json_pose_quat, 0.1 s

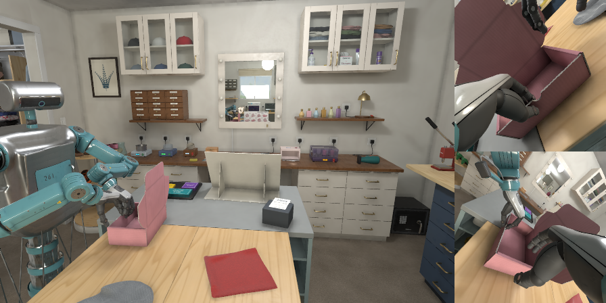R 481 -157 137, 7 19 -98, 29 94 20, 61, tips 15 9 124, 21 85 125, 4 85 126. L 427 12 59, 7 0 -100, -100 2 -7, 0, tips 16 -41 124, 23 -52 125, 4 -52 125. Base. Camera 1005 -979 585, -12 97 -22, 99 12 -1
{"right": {"position": [0.481, -0.157, 0.137], "rotation": [0.018, 0.149, 0.984, 0.099], "gripper": 0.061, "thumb": [0.015, 0.009, 0.124], "index": [0.021, 0.085, 0.125], "middle": [0.004, 0.085, 0.126]}, "left": {"position": [0.427, 0.012, 0.059], "rotation": [0.025, -0.698, 0.715, -0.024], "gripper": 0.000, "thumb": [0.016, -0.041, 0.124], "index": [0.023, -0.052, 0.125], "middle": [0.004, -0.052, 0.125]}, "base": [0.000, 0.000, 0.000]}

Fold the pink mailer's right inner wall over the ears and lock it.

{"right": {"position": [0.470, -0.152, 0.149], "rotation": [0.027, 0.226, 0.968, 0.104], "gripper": 0.060, "thumb": [0.016, 0.009, 0.124]}, "left": {"position": [0.425, 0.039, 0.059], "rotation": [0.021, -0.694, 0.720, -0.023], "thumb": [0.017, -0.071, 0.109], "index": [0.019, -0.035, 0.116], "middle": [0.005, -0.039, 0.118]}}
